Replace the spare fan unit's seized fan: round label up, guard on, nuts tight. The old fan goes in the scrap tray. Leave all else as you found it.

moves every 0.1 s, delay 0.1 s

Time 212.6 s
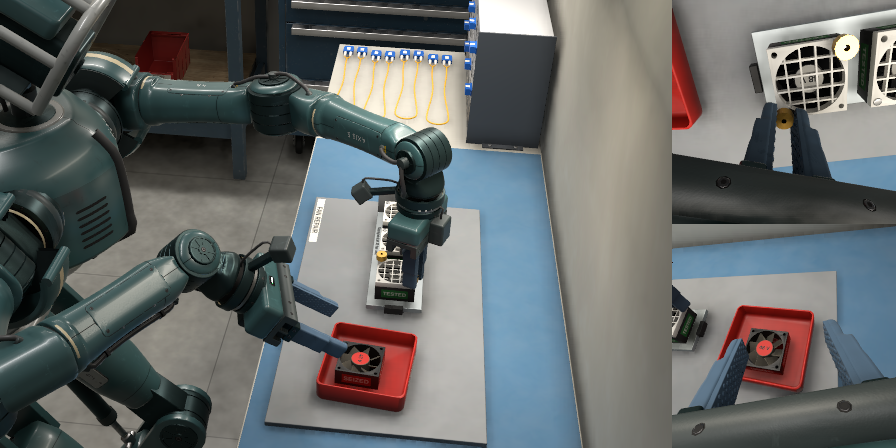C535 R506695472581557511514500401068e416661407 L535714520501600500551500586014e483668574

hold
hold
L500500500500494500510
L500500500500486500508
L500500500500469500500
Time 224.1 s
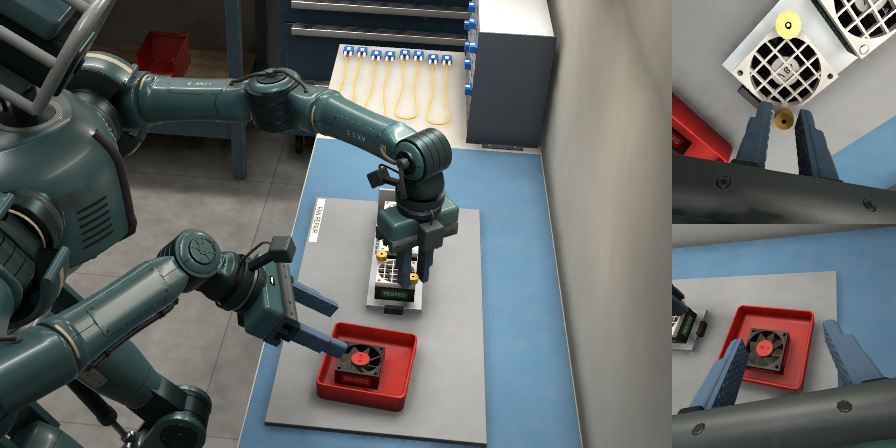C535 R506695472581557511514500401068e416661407 L535714520500600500589500545019e482666574

L499500500500545500500
L499500500500554500500
L500500500501556500500
L500500500501557500500
L500500500500556500500
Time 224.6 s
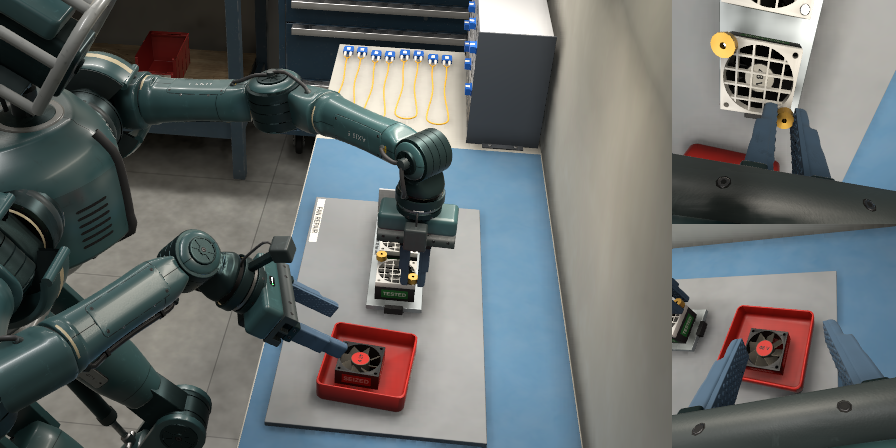C535 R506695472581557511514500401068e416661407 L535714520500600500596500472013e482667574

L500500500500556500500
L500500500500556499500
L500500500500557499500
L500501500500557500500
L500500499500557500500
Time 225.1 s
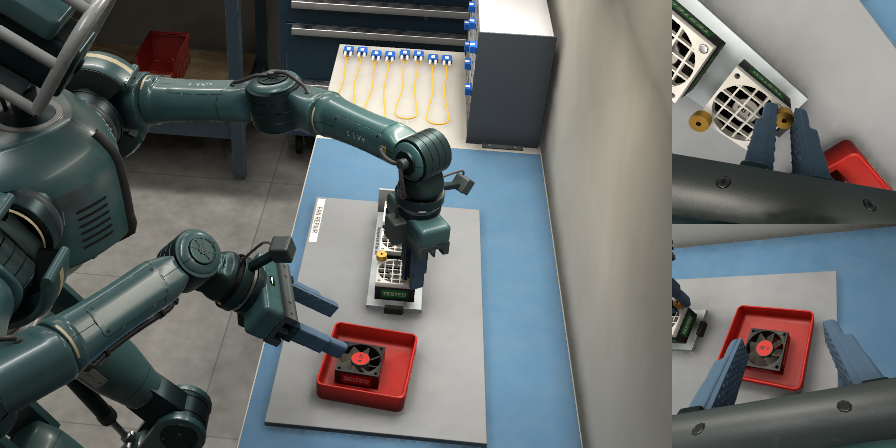C535 R506695472581557511514500401068e416661407 L534714520500600500529500404013e482667574

L500500499500556500500
L500501499500556499500
L500501499500556499500
L500501499500556500500
L500501499500556500500
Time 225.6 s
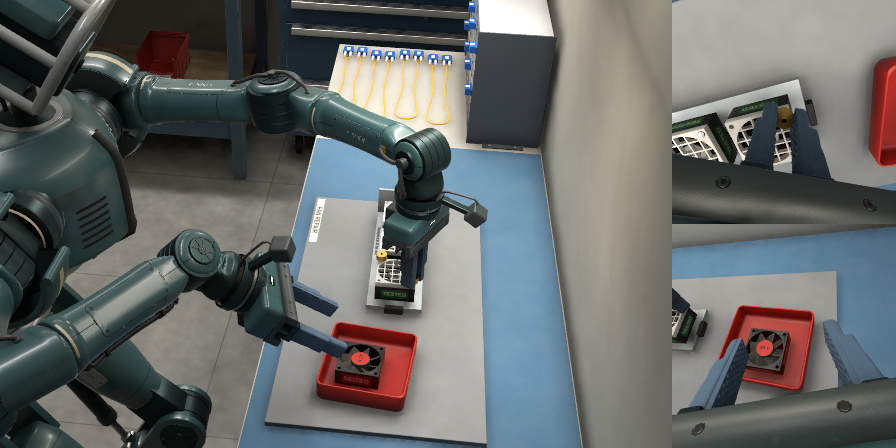C535 R506695473581557511514500401068e416661407 L534714521501600500434500425013e483667575

L500501499500557500500
L500501499501556500500
L500501499501557499500
L500501499500557499500
L499501498500557500500
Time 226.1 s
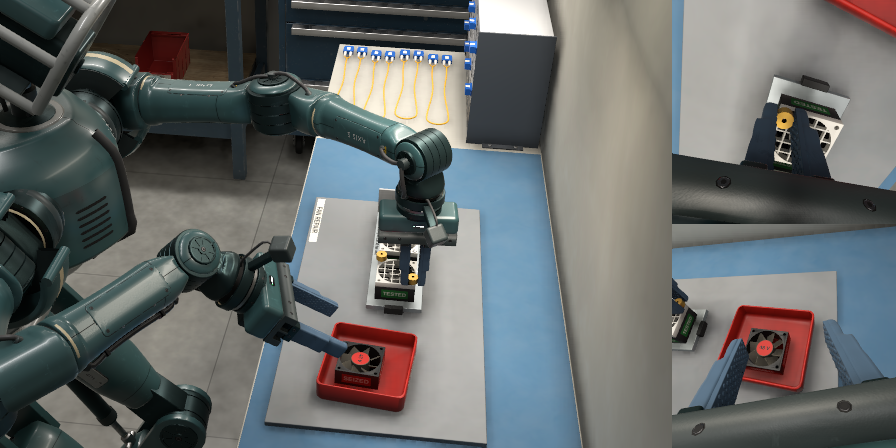C535 R506695472581557511514500401068e416661407 L535714521500600500401500516013e483668574

L499501499500554500500
L500500500500482500500
hold
hold
hold
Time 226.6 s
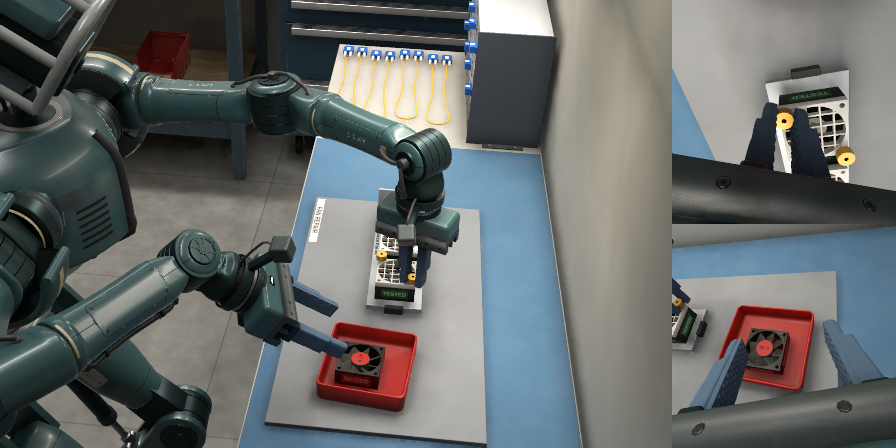C535 R506695472581557511514500401068e415661407 L535714520501600500410500544013e483668574

hold
L500500500500514500500
L500500500500528500500
L500500500500530500500
L500500500500524500500
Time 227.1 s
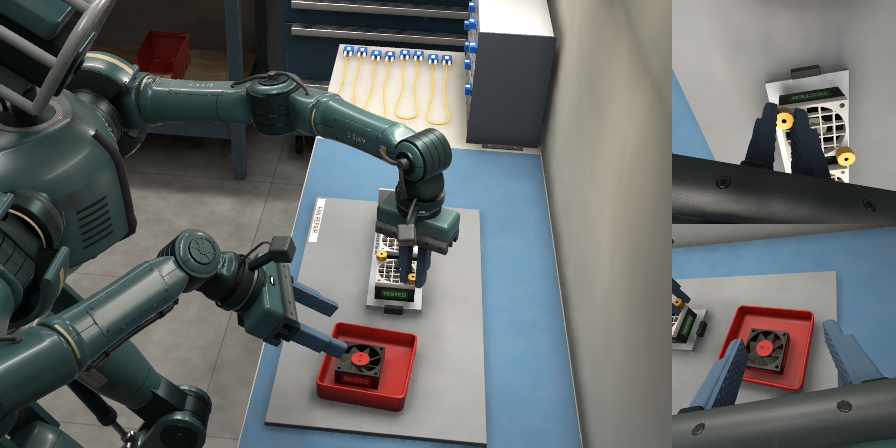C535 R506695472581557511514500401068e416661407 L535714520501600500417500555013e483668574

L500500500500514500500
hold
hold
L500500500500501500516
hold
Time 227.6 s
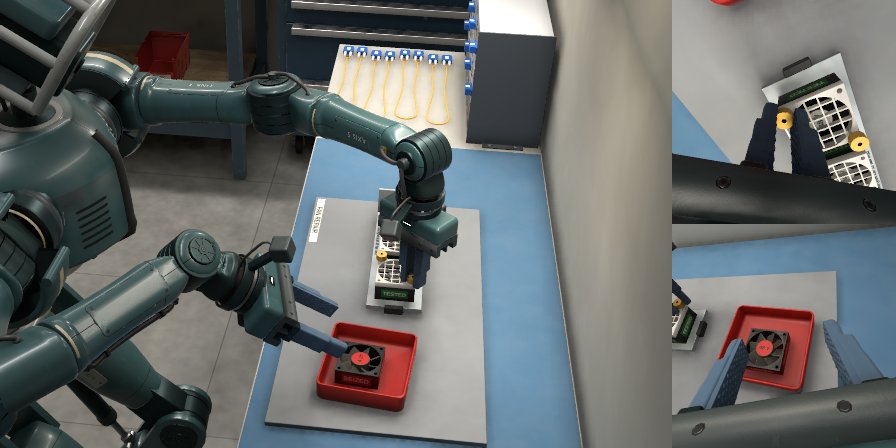C535 R506695472581557511514500401068e416661407 L535714520500600500430500572013e483668574

hold
hold
L500499500
L500493500500500499500
L500485499499500497500
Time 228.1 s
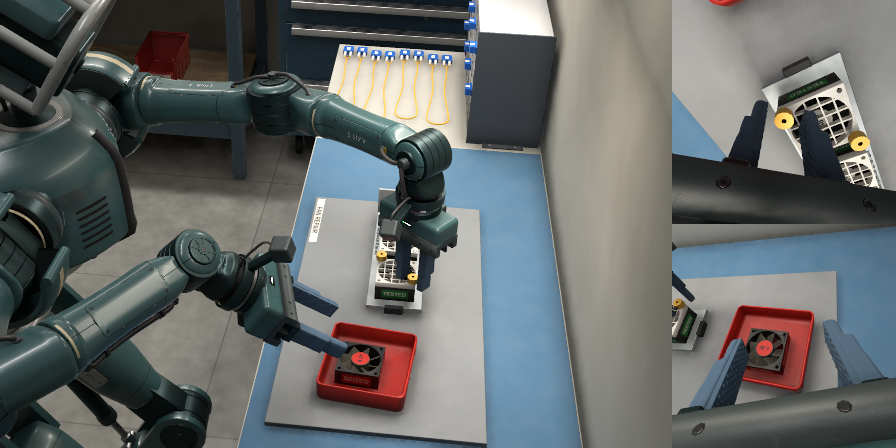C535 R506695472581557511514500401068e416661407 L535714520500600500431500572029e483668574

L502477499495500491500
L504472500492500486500
L501473506490500482500
L496477512489500480500
L490482519488500480500
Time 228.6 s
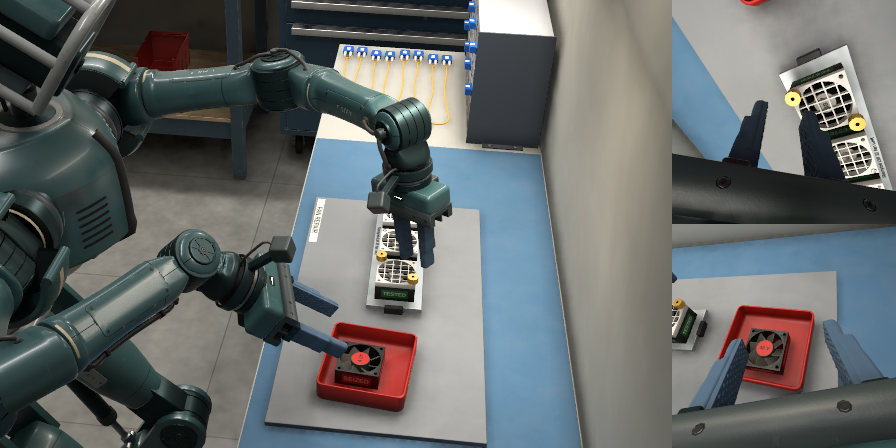C535 R506695472581557511514500401068e416661407 L535703521519598491433520571029e484662587

L487485523488500479500
L485487525489500479500
L484487526489501479500
L483486525489501480500
L484487523490501482500
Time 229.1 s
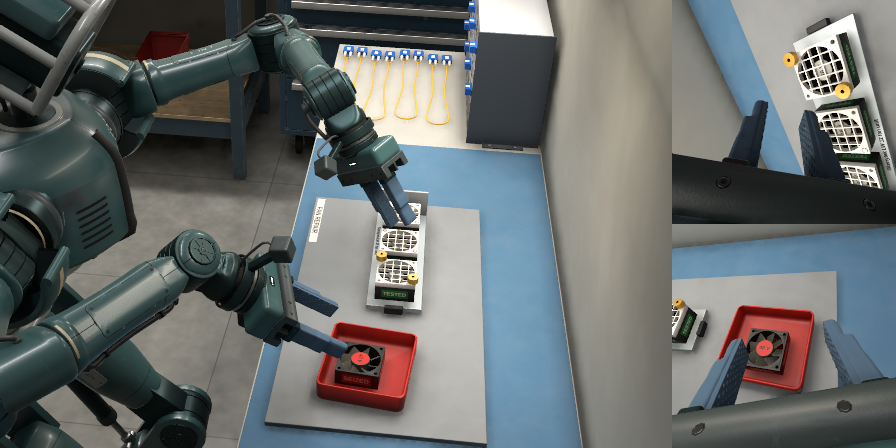C535 R506695472581557511514500401068e415661407 L529695533553580471448558563029e479662620

L488490517492501486500
L493494511495500491500
L497497505498500496500
L499499502
hold
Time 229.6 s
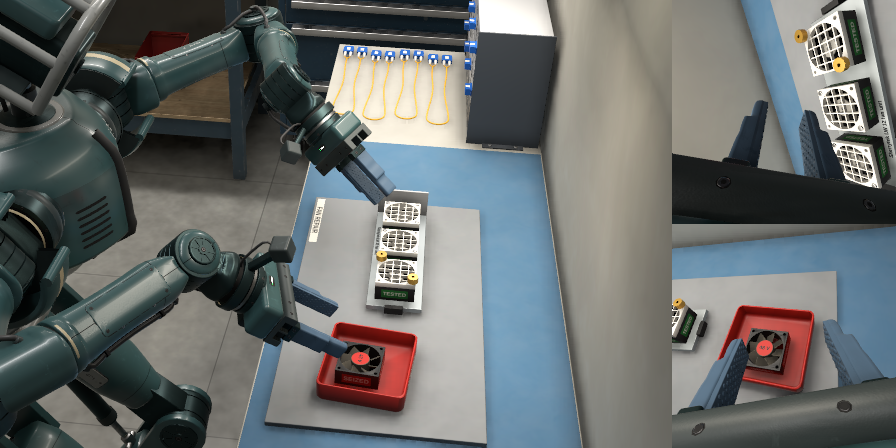C535 R506695472581557511514500401068e415661407 L524690541569562462463575554029e473666635

L500501500500500500500
hold
hold
L500500500
hold
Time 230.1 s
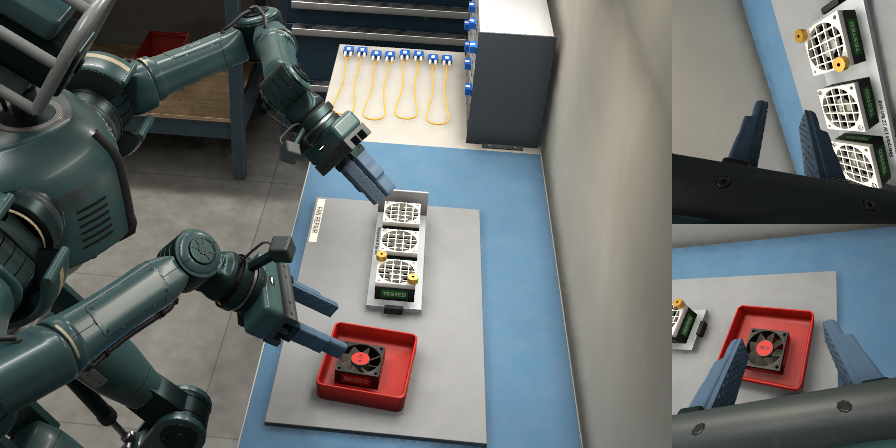C535 R506695472581557511514500401068e416661407 L524690541569562461463575554029e473666635

hold
hold
hold
hold
hold
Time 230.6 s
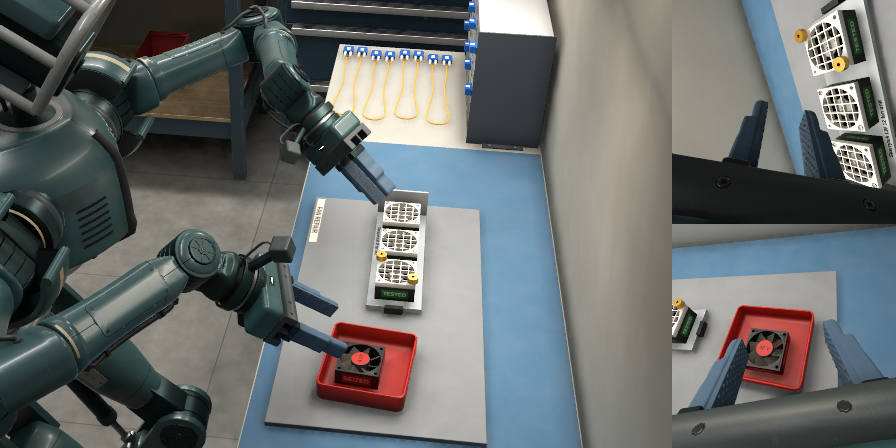C535 R506695472581557511514500401068e416661407 L524690541569562462463575554029e473666635

done
